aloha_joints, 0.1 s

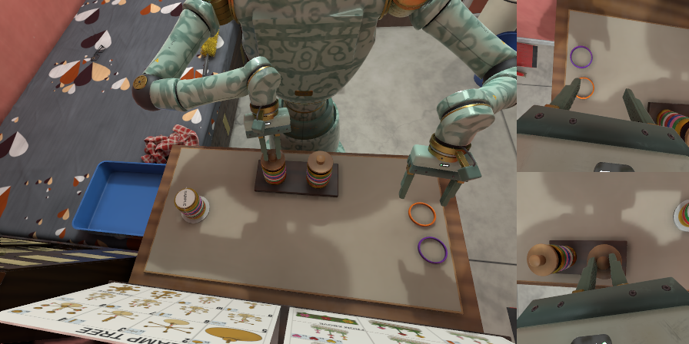R joints 87 31 -81 130 96 -118 -60, 448 -70 147, 40 10 -91, 23 -97 -1, 23. L joints 57 55 -37 117 93 -112 -107, 542 295 150, 43 -5 -90, -13 -99 0, 78. Torso joints 244. Base. Camera 829 23 785, -45 -17 -88, -13 98 -12
[0.987, 0.951, -0.649, 2.038, 1.628, -1.953, -1.868, 0.71, 1.524, 0.539, -1.408, 2.261, 1.681, -2.051, -1.044, 0.21, 0.244, 0.000, 0.000, 0.000]

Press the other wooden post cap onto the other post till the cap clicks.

[0.986, 0.951, -0.650, 2.038, 1.627, -1.953, -1.868, 0.71, 1.526, 0.541, -1.408, 2.263, 1.683, -2.053, -1.043, 0.20, 0.244, 0.000, 0.000, 0.000]
